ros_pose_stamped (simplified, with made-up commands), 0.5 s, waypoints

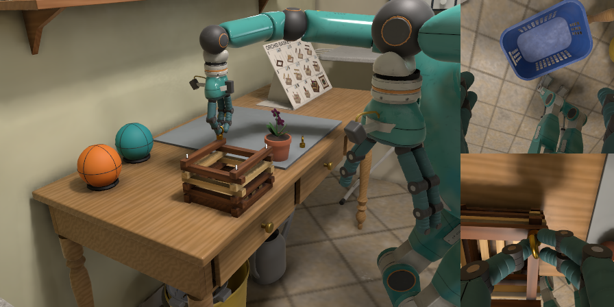R 601 -89 151, 0 -2 -100, -38 -92 2, 3, tips 0 -11 145, 12 8 146, -12 10 147. L 310 424 219, 0 0 -100, 56 -83 1, 126, tips 0 75 145, 12 -74 147, -12 -74 147. Base. Camera 477 954 514, 9 -92 -39, -100 -7 -5
right_pose: {position: {x: 0.6007, y: -0.0893, z: 0.1508}, orientation: {x: 0.981, y: -0.196, z: 0.001, w: 0.011}}
right_gripper: {position: 0.0028}
right_thumb: {thumb_x: 0.0000, thumb_y: -0.0110, thumb_z: 0.1448}
right_index: {index_x: 0.0115, index_y: 0.0082, index_z: 0.1460}
right_middle: {middle_x: -0.0115, middle_y: 0.0096, middle_z: 0.1465}
left_pose: {position: {x: 0.3100, y: 0.4237, z: 0.2188}, orientation: {x: 0.956, y: 0.293, z: 0.000, w: 0.003}}
left_gripper: {position: 0.1261}
left_thumb: {thumb_x: 0.0000, thumb_y: 0.0751, thumb_z: 0.1454}
left_index: {index_x: 0.0115, index_y: -0.0740, index_z: 0.1466}
left_middle: {middle_x: -0.0115, middle_y: -0.0740, middle_z: 0.1466}
base: {forward: 0.0000, left: 0.0000, turn_left: 0.000}

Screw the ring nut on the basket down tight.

right_pose: {position: {x: 0.5986, y: -0.0868, z: 0.1498}, orientation: {x: 0.960, y: -0.279, z: -0.002, w: 0.008}}
right_gripper: {position: 0.0199}
right_thumb: {thumb_x: 0.0000, thumb_y: -0.0190, thumb_z: 0.1458}
right_index: {index_x: 0.0115, index_y: 0.0171, index_z: 0.1470}
right_middle: {middle_x: -0.0115, middle_y: 0.0178, middle_z: 0.1465}
left_pose: {position: {x: 0.3099, y: 0.4232, z: 0.2189}, orientation: {x: 0.956, y: 0.293, z: 0.000, w: 0.003}}
base: {forward: 0.0006, left: -0.0005, turn_left: 0.000}
